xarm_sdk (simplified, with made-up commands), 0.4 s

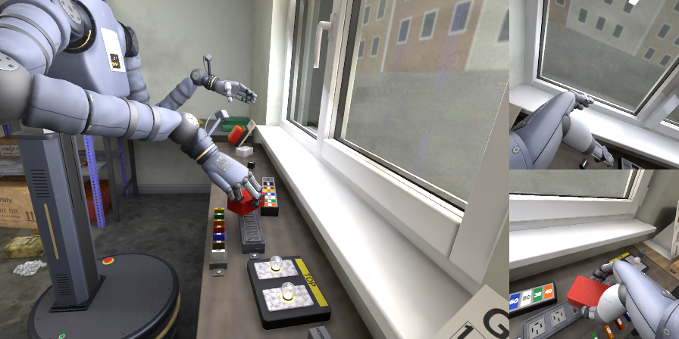R 503 -320 95, 34 32 -88, 68 -73 0, 47, tips 15 16 124, 24 78 125, 6 78 125, -10 42 56, -22 42 51. L 526 211 293, 45 -74 -50, -88 -46 -11, 96, tips 15 12 123, 21 -106 124, 4 -106 125, -13 -107 122, -28 -104 102. Camera 442 -927 376, 12 94 -32, 99 -11 5
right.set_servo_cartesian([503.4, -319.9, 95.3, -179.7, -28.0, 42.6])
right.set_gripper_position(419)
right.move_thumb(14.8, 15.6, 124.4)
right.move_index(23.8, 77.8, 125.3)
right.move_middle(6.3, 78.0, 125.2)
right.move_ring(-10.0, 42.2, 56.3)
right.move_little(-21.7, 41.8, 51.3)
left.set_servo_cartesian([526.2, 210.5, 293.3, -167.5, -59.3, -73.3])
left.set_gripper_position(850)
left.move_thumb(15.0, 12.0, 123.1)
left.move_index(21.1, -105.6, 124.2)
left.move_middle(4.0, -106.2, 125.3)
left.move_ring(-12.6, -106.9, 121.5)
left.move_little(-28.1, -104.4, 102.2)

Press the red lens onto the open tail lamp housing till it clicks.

right.set_servo_cartesian([523.6, -421.2, 96.2, -179.8, -27.8, 27.8])
right.set_gripper_position(289)
right.move_thumb(18.4, 57.8, 110.3)
right.move_index(21.8, 55.3, 120.3)
right.move_middle(5.5, 55.4, 118.2)
right.move_ring(-10.5, 41.7, 56.8)
right.move_little(-21.2, 41.3, 51.6)
left.set_servo_cartesian([526.3, 210.6, 293.2, -167.5, -59.3, -73.2])
